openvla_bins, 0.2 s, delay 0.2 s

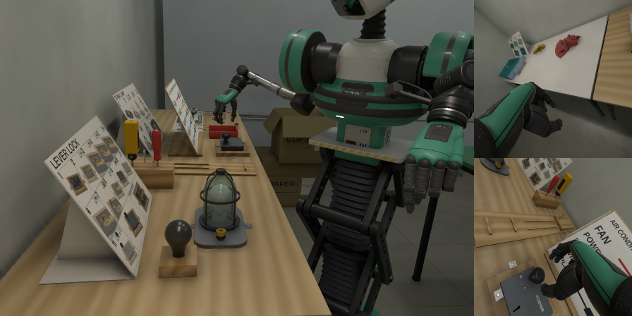R -47 -167 1599, -4 94 33, -76 19 -62, 54, tips 15 12 124, 24 81 125, 7 81 126, -10 41 65, -22 39 59. L 301 73 618, -3 95 31, 62 -22 75, 15, tips 15 -26 125, 15 -68 126, 6 -43 74, -10 -40 66, -21 -39 59. Base. Camera 488, 4 -95 -31

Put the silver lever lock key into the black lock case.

128 128 128 128 128 128 151 128 122 129 126 136 130 126 115 122 128 128 128 128 128 128 128 128 128 128 128 128 41 128 128 128 128 128 128 128 128 128 128 128 128 128 128 128 128 128 128
